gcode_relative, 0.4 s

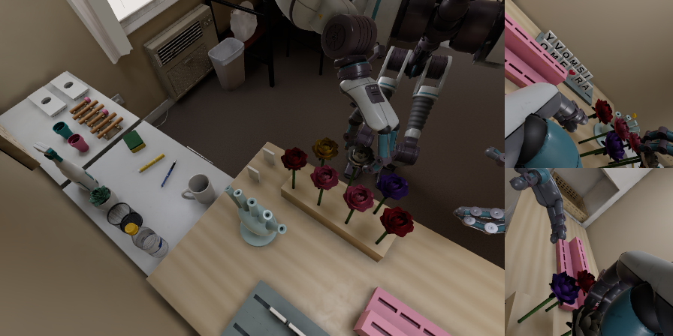R 723 -96 263, 32 -1 -95, 60 78 20, 59, tips 21 18 154, 30 98 155, 6 97 155. L 695 145 249, -17 -97 -15, -93 11 34, 119, tips 21 14 152, 30 -130 154, 6 -130 154. Base. Camera 1133 -103 807, -43 -32 -84, -45 89 -11

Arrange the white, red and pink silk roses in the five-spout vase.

T1 G91 G1 X0.0 Y-0.5 Z34.4 A0.0 B0.0 C0.0 S44.8
